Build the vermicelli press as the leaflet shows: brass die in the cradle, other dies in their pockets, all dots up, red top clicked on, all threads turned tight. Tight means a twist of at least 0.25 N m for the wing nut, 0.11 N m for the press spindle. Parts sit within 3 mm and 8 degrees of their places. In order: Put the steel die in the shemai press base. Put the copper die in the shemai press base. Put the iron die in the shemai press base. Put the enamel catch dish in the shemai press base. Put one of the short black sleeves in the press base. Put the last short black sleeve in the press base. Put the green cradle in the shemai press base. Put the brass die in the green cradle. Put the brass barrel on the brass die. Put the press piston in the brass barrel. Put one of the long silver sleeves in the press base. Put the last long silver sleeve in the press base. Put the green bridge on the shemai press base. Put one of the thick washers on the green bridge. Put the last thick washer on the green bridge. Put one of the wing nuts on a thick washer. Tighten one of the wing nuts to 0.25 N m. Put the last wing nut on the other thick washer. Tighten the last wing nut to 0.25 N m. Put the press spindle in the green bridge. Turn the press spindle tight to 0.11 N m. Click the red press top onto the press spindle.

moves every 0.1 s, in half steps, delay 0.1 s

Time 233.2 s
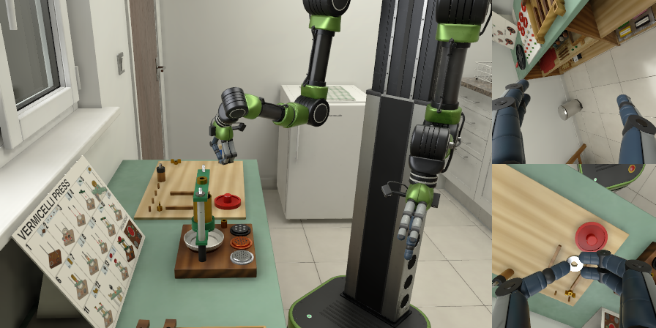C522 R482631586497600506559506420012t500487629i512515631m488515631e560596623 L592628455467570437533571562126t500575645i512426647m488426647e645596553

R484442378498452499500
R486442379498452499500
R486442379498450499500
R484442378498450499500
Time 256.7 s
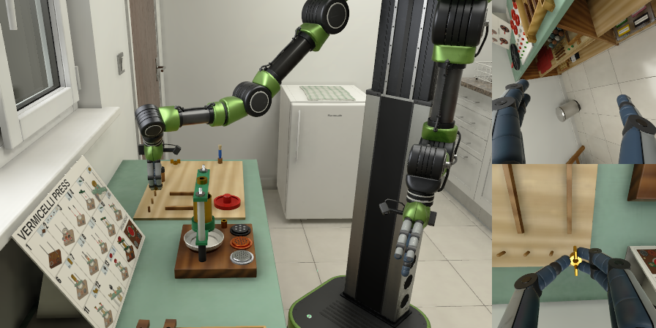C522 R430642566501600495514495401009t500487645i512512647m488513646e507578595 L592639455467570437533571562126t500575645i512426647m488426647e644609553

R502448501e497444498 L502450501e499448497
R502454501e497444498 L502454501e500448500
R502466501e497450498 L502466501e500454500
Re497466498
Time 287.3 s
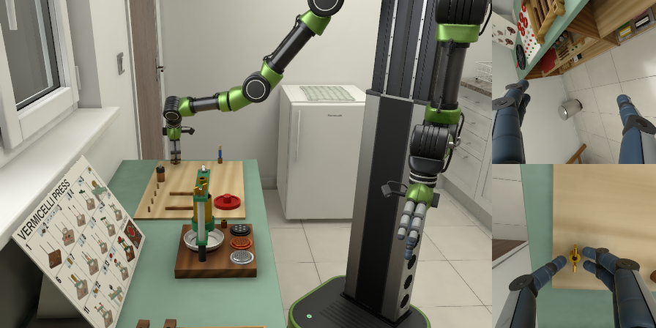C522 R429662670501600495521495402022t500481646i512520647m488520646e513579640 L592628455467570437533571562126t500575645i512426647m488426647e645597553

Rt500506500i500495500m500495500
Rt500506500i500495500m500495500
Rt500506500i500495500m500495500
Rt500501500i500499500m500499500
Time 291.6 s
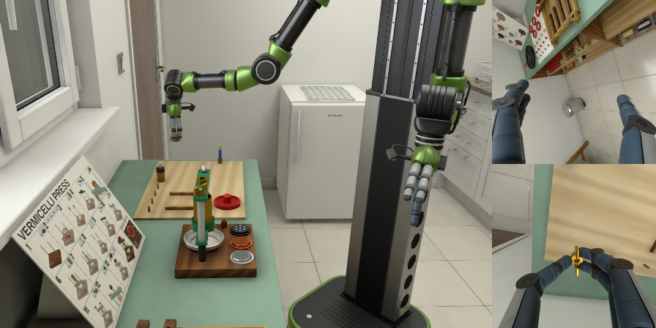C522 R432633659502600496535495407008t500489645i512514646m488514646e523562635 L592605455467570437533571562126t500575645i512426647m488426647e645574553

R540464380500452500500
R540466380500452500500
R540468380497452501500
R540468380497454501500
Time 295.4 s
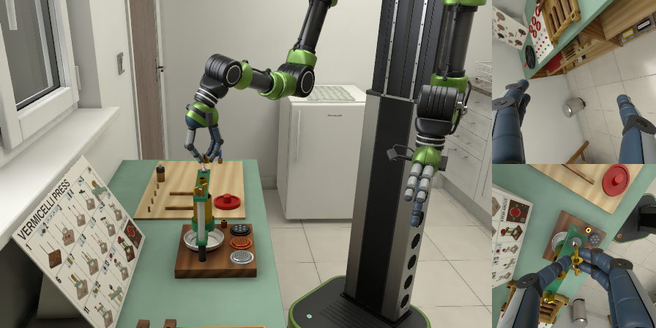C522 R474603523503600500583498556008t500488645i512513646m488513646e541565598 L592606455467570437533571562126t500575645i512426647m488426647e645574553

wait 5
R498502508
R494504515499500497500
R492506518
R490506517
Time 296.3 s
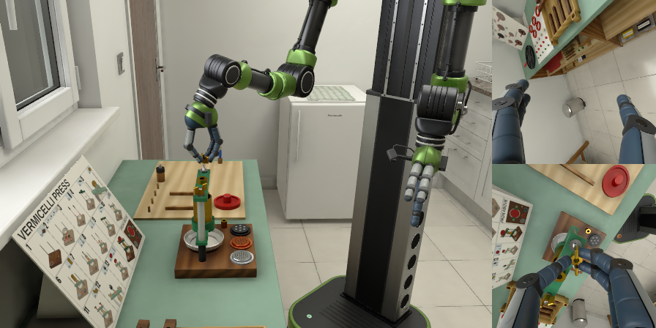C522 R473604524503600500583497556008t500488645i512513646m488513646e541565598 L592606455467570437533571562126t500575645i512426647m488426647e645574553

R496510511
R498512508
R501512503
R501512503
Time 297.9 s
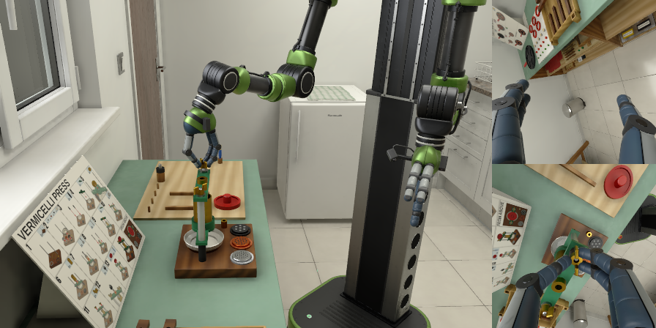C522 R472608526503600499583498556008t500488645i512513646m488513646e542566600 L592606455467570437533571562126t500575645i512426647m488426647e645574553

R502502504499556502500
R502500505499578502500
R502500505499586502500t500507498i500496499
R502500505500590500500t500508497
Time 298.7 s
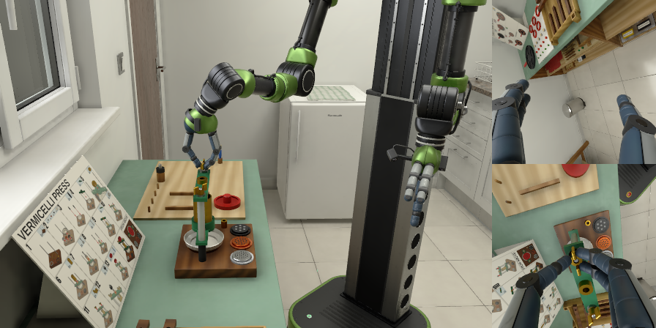C522 R472609527501600497599498484008t500488646i512512646m488514646e541563594 L592606455467570437533571562126t500575645i512426647m488426647e645574553

Rt500508497i500498499m500492497
Rt500508497i500497499
Rt500509497i500496499m500491497
R502498501t500504498i500498499m500495498
Rt500499500i500499500m500499500
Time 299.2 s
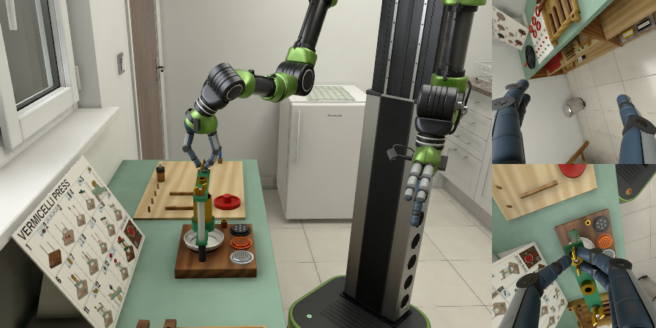C522 R472609527501600498598499481009t500487646i512512646m488514646e541563593 L592606455467570437533571562126t500575645i512426647m488426647e645574553

Rt500498500i500502500m500501500
Rt500498500i500503500m500503500
R500498500498492499500t500497500i500504500m500504500
R500498500501480498500t500490499i500509500m500508500
R502498501502466497500t500487499i500514500m500511500
R502498501503456495500t500490500i500510501m500507501
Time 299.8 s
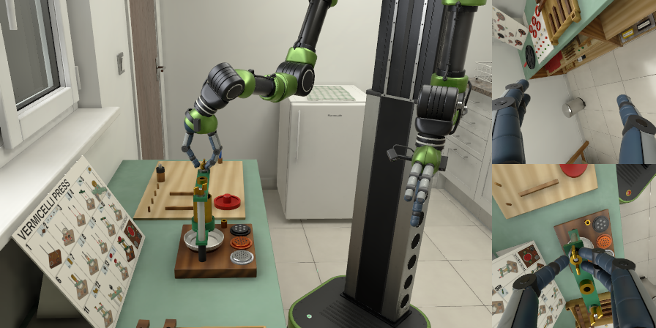C522 R472609526501600498599498485018t500483646i512517646m488519646e541563594 L592606455467570437533571562126t500575645i512426647m488426647e645574553

R502498501503452495500i500505500m500504500
R502498501502452497500i500501500
R502498501502464497500
R501498503501478498500
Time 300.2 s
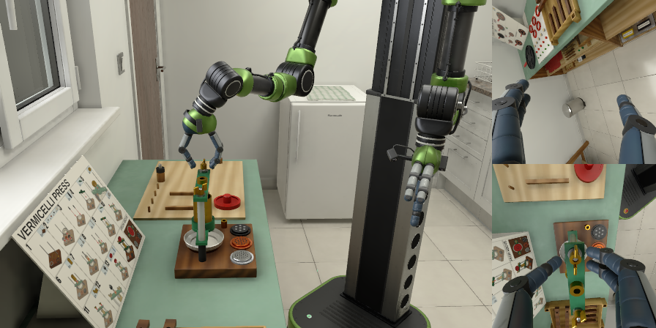C522 R472609526504600501599496512036t500473646i512526646m488526647e541564595 L592606455467570437533571562126t500575645i512426647m488426647e645574553

hold
hold
hold
hold
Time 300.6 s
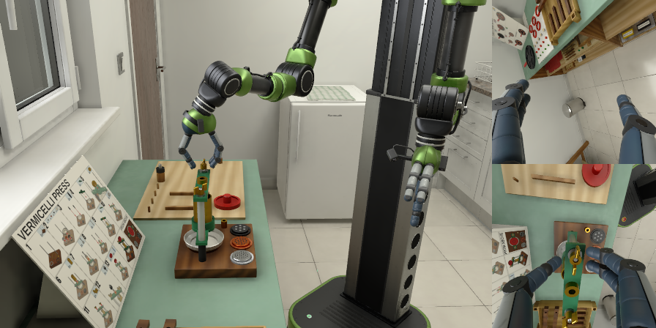C522 R472609526505600502598495521036t500473646i512526646m488526646e541564596 L592606455467570437533571562126t500575645i512426647m488426647e645574553

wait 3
R511490504
R518482508
R519482520498500499500
R513488530
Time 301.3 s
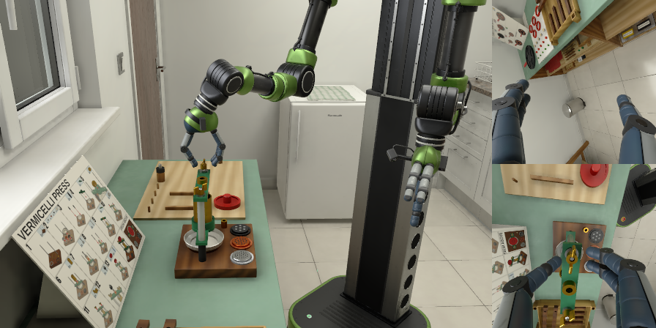C522 R474607527505600501598495521036t500473646i512526646m488526646e541564596 L592606455467570437533571562126t500575645i512426647m488426647e645574553

R517496535
R522500533
R531500522
R537500512
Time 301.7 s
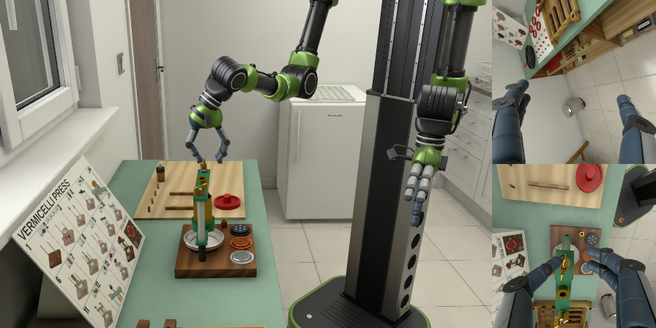C522 R477606532505600501598495521036t500473646i512526646m488526646e544567601 L592606455467570437533571562126t500575645i512426647m488426647e645574553

R540498498
R539500488t500503499
R531498474t500504499
R521498463500500500500t500505499
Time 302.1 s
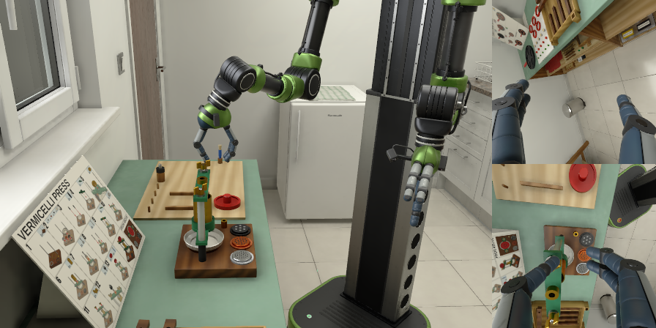C522 R483606532505600501598495521039t500470646i512526646m488526646e548568603 L592606455467570437533571562126t500575645i512426647m488426647e645574553

R507498460
R493498459t500503499
R478500467t500501500
R468500475t500499500
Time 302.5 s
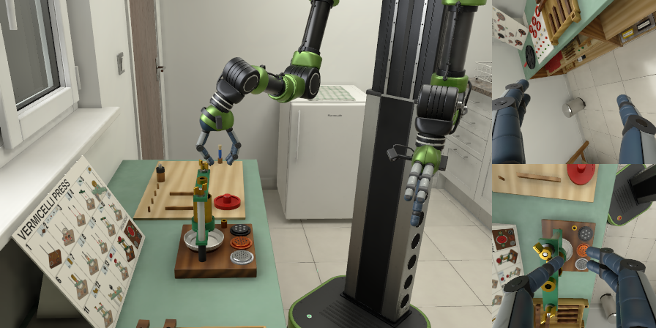C522 R484606525505600501598495521032t500477644i512526646m488526646e547567599 L593605455467570437533571562126t500575645i512426647m488426647e645574553

R462500490t500497501
R460500505t500495501
R464500519t500494501
R472500530t500493502
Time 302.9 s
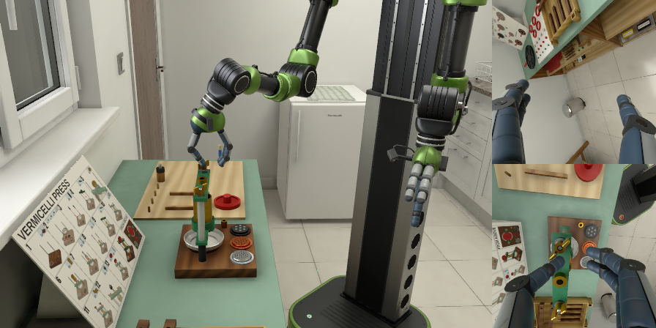C522 R478606523505600501598494521031t500478644i512526646m488526646e543564595 L593606454467570437533571562126t500575645i512426647m488426647e645574553

R482500540t500493502
R496498544
R510498543
R524500539t500499500
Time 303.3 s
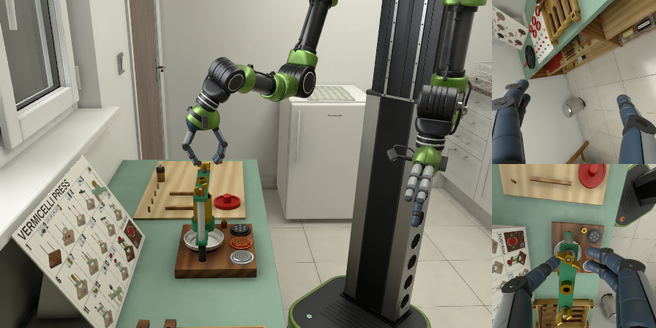C522 R475606529505600501598495521039t500470646i512526646m488526646e542565598 L592606454467570437533571562126t500575645i512426647m488426647e645574553

R534500526t500501500
R540500514
R540500498t500504499
R537500487t500506499
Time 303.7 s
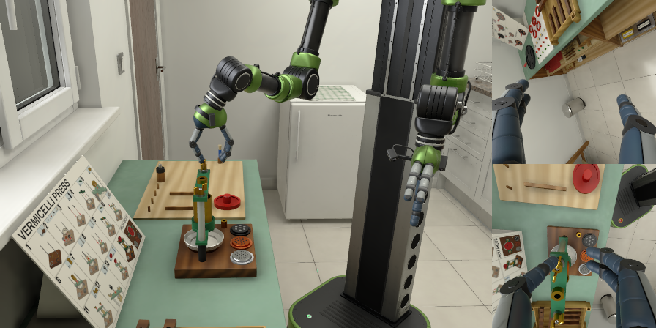C522 R480607533505600501598495521042t500467647i512526646m488526646e546568602 L592605455467570437533571562126t500575645i512426647m488426647e645574553

R529498473t500507498
R520498465t500507498
R507498460t500506499
R493498459
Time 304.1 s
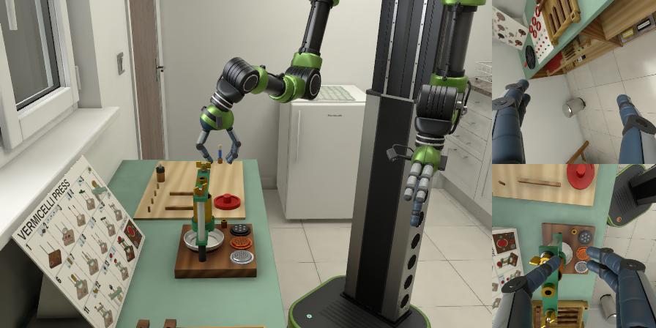C522 R484607529505600501598495520035t500474645i512526646m488526646e548568601 L592605455467570437533571562126t500575645i512426647m488426647e645574553

R479498465
R468498475
R462500490t500497501
R460500505t500495501
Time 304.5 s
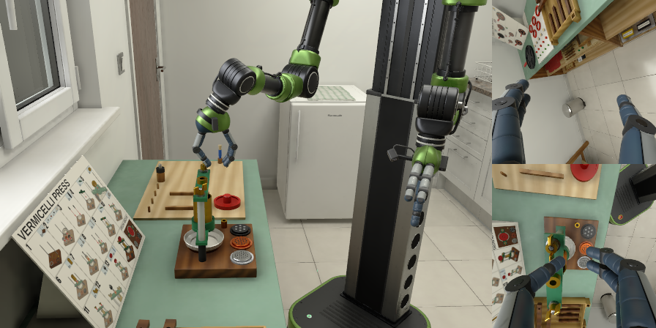C522 R481607523505600501598495521031t500479644i512526646m488526646e545565596 L593606455467570437533571562126t500575645i512426647m488426647e645574553

R468500521t500493501
R474500529
R485498526t500493501
Rt500494501
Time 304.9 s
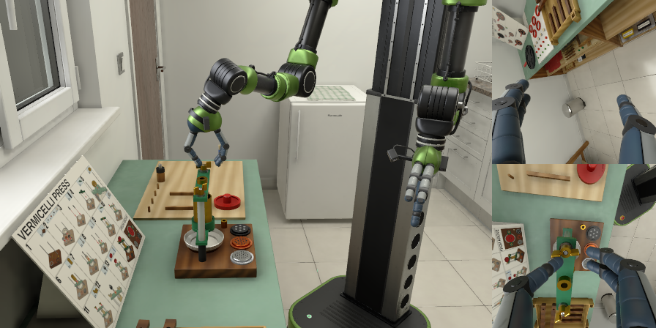C522 R476607525505600501598495521035t500474645i512526646m488526646e542564596 L593606454467570437533571562126t500575645i512426647m488426647e645574553

R499498511t500496501
hold
Rt500499501
Rt500500501
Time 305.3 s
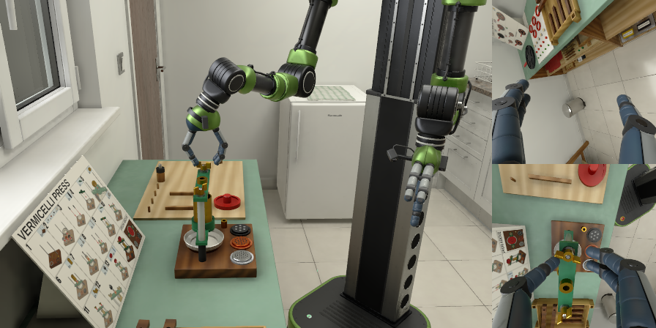C522 R475607527505600501598495521039t500470646i512526646m488526646e542565597 L592606455467570437533571562126t500575645i512426647m488426647e645574553

R501500510t500501500
R500500521t500502500
R505500532t500503499
R514500536
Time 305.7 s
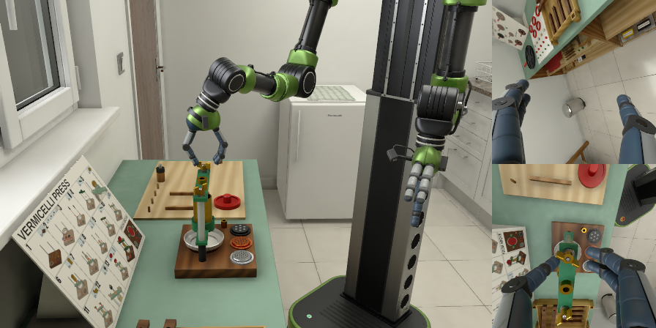C522 R475607528505600501598495521039t500470646i512526646m488526646e542565598 L592606454467570437533571562126t500575645i512426647m488426647e645574553

R525500533t500503499
R537500521t500503499
R542498508t500504499
R542498491t500505499
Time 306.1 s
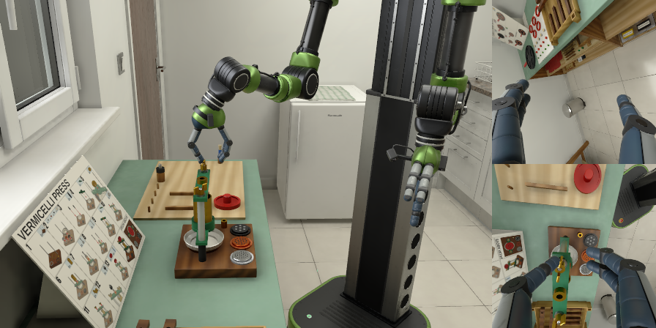C522 R479607533505600501598495521039t500470646i512526646m488526646e546567602 L592605455467570437533571562126t500575645i512426647m488426647e645574553

R535498479
R526498466t500505499
R513498461
R499498458t500503500
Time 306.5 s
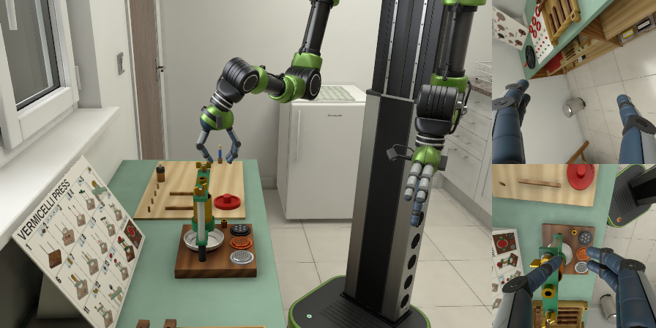C522 R484607530505600501598495521035t500474645i512526646m488526646e548568602 L592605455467570437533571562126t500575645i512426647m488426647e645574553

R482498462
R470500472
R462500486t500497501
R461500501t500495501
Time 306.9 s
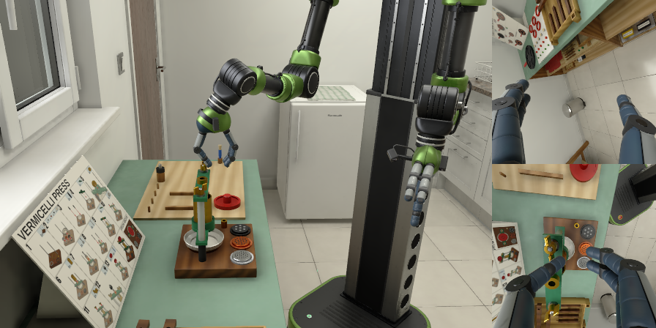C522 R481607523505600501598495521030t500479644i512526646m488526646e545565597 L593606455467570437533571562126t500575645i512426647m488426647e645574553

R462500515t500494501
R468500528t500492501
R478498538
R493498544t500493501
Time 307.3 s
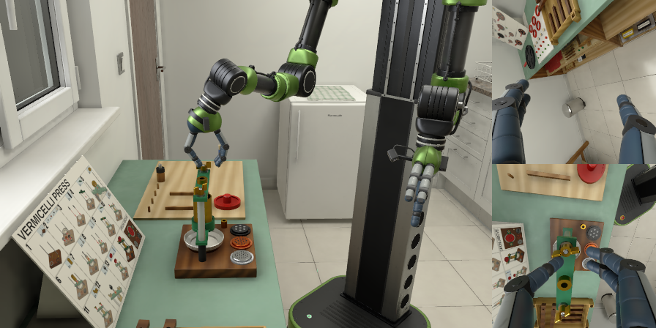C522 R476607525505600501598495521035t500475645i512526646m488526646e542564596 L593606454467570437533571562126t500575645i512426647m488426647e645574553

R508498546
R523500541
R534500529t500501500
R540500514t500503500
